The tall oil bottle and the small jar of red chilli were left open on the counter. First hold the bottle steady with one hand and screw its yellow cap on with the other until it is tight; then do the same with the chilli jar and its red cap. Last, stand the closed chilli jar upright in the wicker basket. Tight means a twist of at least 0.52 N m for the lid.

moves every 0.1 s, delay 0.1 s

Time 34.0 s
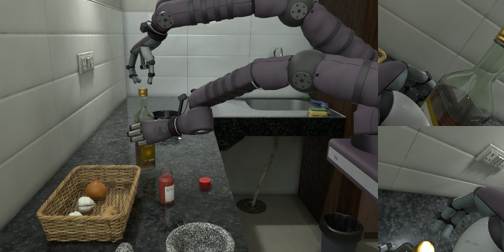C516 R462538520501600500418501557043t515513639i524571640m506572641r491532570l478532563e575482483 L462582521458538582589501546055t517492640i521422641m504422641r487422636l472427620e570521436

R501501503500460501500
R501503502500465501500
R501508501500473501500
R501514500499481501500 Lt500465492
R501517499499489501500 L502499498500500499500
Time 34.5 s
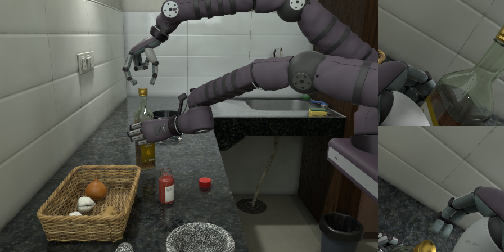C516 R462539521500600501400500506045t515512639i524572640m506572641r491532570l478532563e578480498 L462583522457539581589502546055t517492640i521422641m504422641r488422636l472427620e571522437

R502516499
R502512499500498500500
R502507499
hold
R501501499
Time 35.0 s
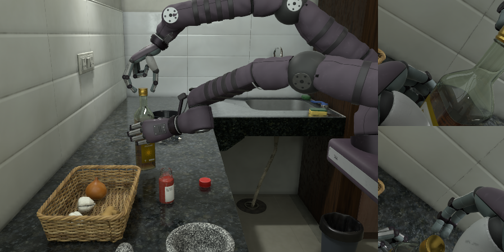C516 R462546521500600500400500496045t515512639i524572640m506572641r491532570l478532563e577481502 L462583522458540581589501546055t517492640i521422641m504422641r488422636l472427620e571522437

hold
R501499499
hold
hold
Rt500513500i500488500m500488500 L502500498t499465492m500513496
hold
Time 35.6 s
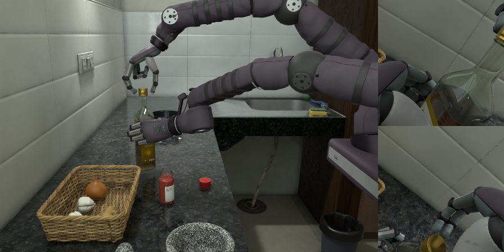C516 R462546521500600500400500496044t515513639i524571640m506572641r491532570l478532563e577482502 L462583522458540581589501546055t517492640i521422641m504422641r488422636l472427620e571522437

Rt500512500i500488500m500487500 L502501498
Rt500499500i499498499m500499499
Rt501512497i498493497m500494496r500500498l500500498
Rt503527492i497487495m500488494r500500496l500500497
R502499499500499500500t504535488i497481493m500483492 L502502498
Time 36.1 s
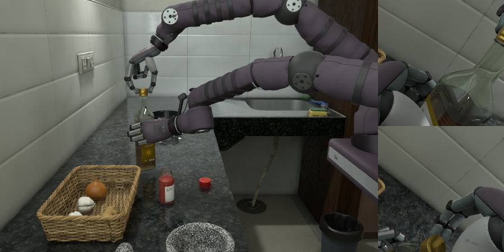C516 R462546521500600500400500496025t514522639i524563641m506562640r491532569l478532561e577482502 L462583522458540581589501546055t517492640i521422641m504422641r488422636l472427620e571522437

Rr500501496l500501497
Rt504534488i497479492m499482492r500501496l500501497
Rl500501497 Lt498465492
Rr500501497l500501497
hold
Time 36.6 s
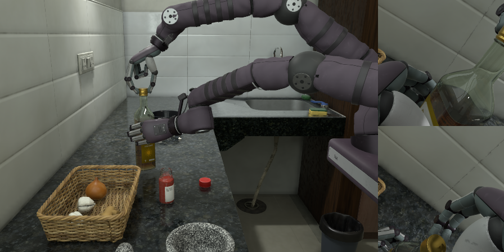C516 R462546521500600500400500495023t514523639i525562641m506561640r491533563l478533556e577482502 L462583522458539582589501546055t517492640i521422641m504422641r488422636l472427620e571522437

Rr500501497l500501497
hold
R501499499500504500500r500501497l500501498
R502499498500510500500
R502499498500516500500r500502499l499501499 Lt497465492
